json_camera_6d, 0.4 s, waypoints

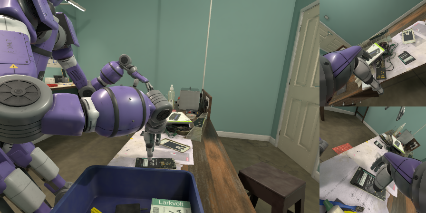R -35 166 610, -4 98 21, -4 -22 98, 54, tips 15 12 124, 24 81 125, 6 81 125, -10 40 66. L -111 -73 1030, -5 98 20, -100 -6 7, 96, tips 15 12 123, 21 -106 124, 4 -106 125, -13 -107 122. Base. Camera 329, 5 -98 -20
{"right": {"position": [-0.035, 0.166, 0.610], "rotation": [-0.999, -0.031, -0.045, -0.037, -0.216, 0.976], "gripper": 0.054, "thumb": [0.015, 0.012, 0.124], "index": [0.024, 0.081, 0.125], "middle": [0.006, 0.081, 0.125], "ring": [-0.010, 0.040, 0.066]}, "left": {"position": [-0.111, -0.073, 1.030], "rotation": [-0.080, 0.196, -0.977, -0.996, -0.065, 0.068], "gripper": 0.096, "thumb": [0.015, 0.012, 0.123], "index": [0.021, -0.106, 0.124], "middle": [0.004, -0.106, 0.125], "ring": [-0.013, -0.107, 0.122]}, "base": [0.000, 0.000, 0.000]}

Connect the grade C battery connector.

{"right": {"position": [-0.034, 0.155, 0.607], "rotation": [-0.998, -0.032, -0.046, -0.038, -0.216, 0.976], "gripper": 0.054, "thumb": [0.017, 0.013, 0.125], "index": [0.023, 0.083, 0.125], "middle": [0.006, 0.082, 0.125], "ring": [-0.010, 0.040, 0.066]}, "left": {"position": [-0.110, -0.072, 1.029], "rotation": [-0.080, 0.196, -0.977, -0.996, -0.065, 0.068], "gripper": 0.096, "thumb": [0.015, 0.012, 0.123], "index": [0.021, -0.106, 0.124], "middle": [0.004, -0.106, 0.125], "ring": [-0.013, -0.107, 0.122]}, "base": [0.000, 0.000, 0.000]}
